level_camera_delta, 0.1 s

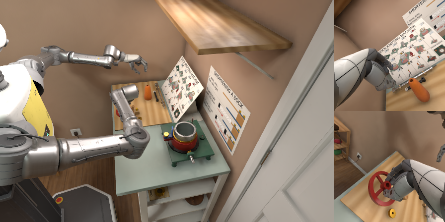R -227 814 931, 0 100 1, -42 -1 91, 23, tips 15 31 134, 25 71 135, 7 68 134, -11 45 61. L -144 681 1181, 41 91 10, -88 42 -21, 30, tips 15 -28 134, 26 -74 136, 7 -74 135, -11 -44 71. Base. Camera 898, 3 66 75, 100 -4 0

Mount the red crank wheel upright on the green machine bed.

R520460465504505506484t500517495i499488497m500494498r499501499 L500500500500500500501t500500500i500500500m499500500r500500500 B500500500
